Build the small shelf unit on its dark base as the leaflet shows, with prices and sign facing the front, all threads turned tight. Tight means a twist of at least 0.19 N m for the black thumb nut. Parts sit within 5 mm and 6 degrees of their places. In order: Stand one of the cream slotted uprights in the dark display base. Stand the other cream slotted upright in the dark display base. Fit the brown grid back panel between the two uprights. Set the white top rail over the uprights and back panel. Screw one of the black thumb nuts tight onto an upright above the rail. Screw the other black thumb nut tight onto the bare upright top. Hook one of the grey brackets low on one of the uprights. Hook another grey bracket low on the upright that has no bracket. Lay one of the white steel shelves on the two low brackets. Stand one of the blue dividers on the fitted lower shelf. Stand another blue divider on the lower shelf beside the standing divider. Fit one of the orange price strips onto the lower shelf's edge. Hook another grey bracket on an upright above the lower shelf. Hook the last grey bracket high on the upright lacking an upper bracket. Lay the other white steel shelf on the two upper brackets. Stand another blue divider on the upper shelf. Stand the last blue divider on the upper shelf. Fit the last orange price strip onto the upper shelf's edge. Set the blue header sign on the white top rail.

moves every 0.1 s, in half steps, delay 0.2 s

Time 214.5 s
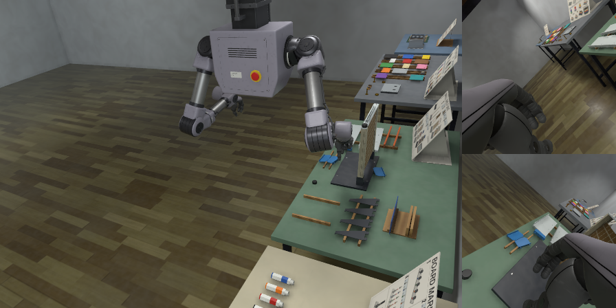C529 R609725626501600506530494595040t515519624i523575625m505575625r489540566l473537559e564651534 L490700728504596527442524422025t515473624i522433625m505434625r489460566l473462559e438666624

R459570535498462498500
R459568537498462498500
R459566537498460498500
R459560535496460500500
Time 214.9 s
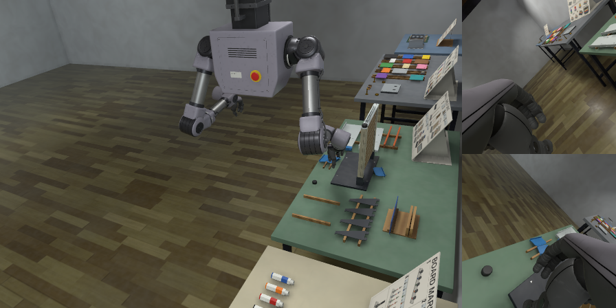C529 R601740632502600504504495600040t515519624i523575625m505575625r489540566l473537559e559660545 L490700728504596527442524422025t515473624i522433625m505434625r489460566l473462559e438666624

R458558533496460500500
R458554531496462500500
R460550525496464502500
R464546522496468502500
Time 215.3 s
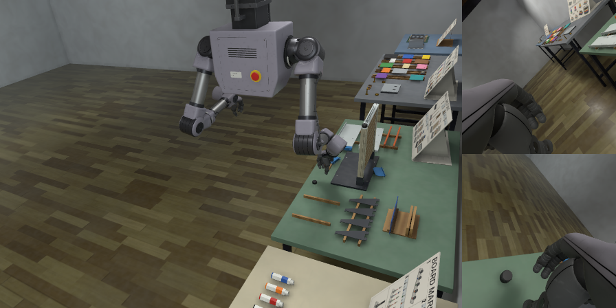C529 R593753640502600503475498597040t515519624i523575625m505575625r489540566l473537559e557668559 L490700728504596527442524422025t515473624i522433625m505434625r489460566l473462559e438666624

R471538518498474502500
R479526511498482502500
R490514505498490500500
hold
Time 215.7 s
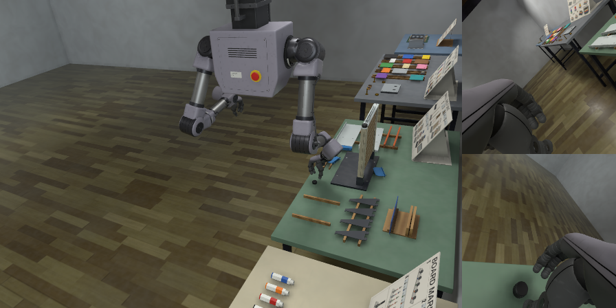C529 R585763645500600501453500589040t515519624i523575625m505575625r489540566l473537559e556672571 L490700728504596527442524422025t515473624i522433625m505434625r489460566l473462559e438666624

R500500500
hold
hold
R500504500
R500510498
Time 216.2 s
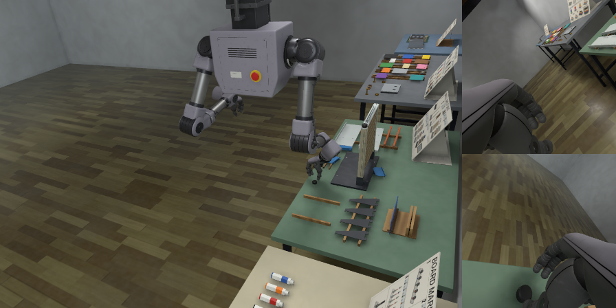C529 R583765645501600500450500586040t515519624i523575625m505575625r489540566l473537559e556673573 L490700728504596527442524422025t515473624i522433625m505434625r489460566l473462559e438666625

R500516498
R500518498
R500520500500498502500
R500520500
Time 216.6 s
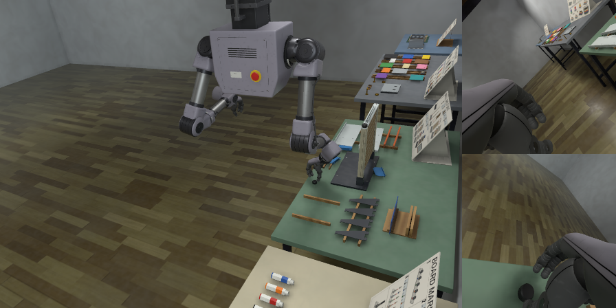C529 R583767645500600500450500586040t515519624i523575625m505575625r489540566l473537559e557673573 L490700728504596527442524422025t515473624i522433625m505434625r489460566l473462559e438666625

R502518500500500500500
R500514500
R500512498
R500508500
